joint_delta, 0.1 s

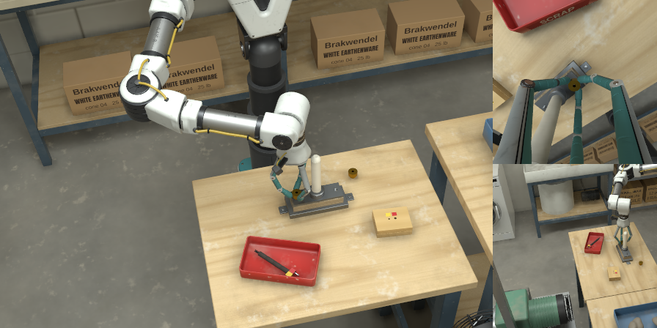R joints 75 33 -86 94 -103 86 47, 500 -64 60, 1 0 -100, -97 -24 -1, 19, tips 0 -17 198, 14 4 199, -8 14 198. Torso joints 433. Camera 1693 -390 1519, -67 12 -73, 26 96 -8

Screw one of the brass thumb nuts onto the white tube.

R495498507501496506701483t500517494i472498490m514474490
